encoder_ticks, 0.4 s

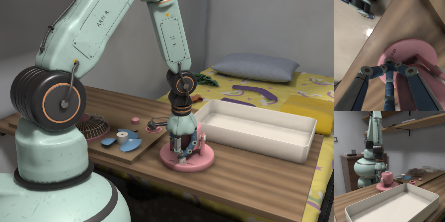R joints 42 33 127 31 13 -57, 282 -268 55, 7 -2 -100, 96 -25 8, 0, tips 0 -4 144, 4 4 145, -5 4 145. Torso joints 290. Base. Camera -675 -297 628, 91 7 -41, 8 -100 0
2530,2419,3493,2397,2196,1399,0,0,-4,144,4,4,145,-5,4,145,290,0,0,2048

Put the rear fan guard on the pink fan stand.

2524,2312,3539,2294,2256,1485,59,0,30,115,-36,-20,95,35,-20,95,290,0,0,2048
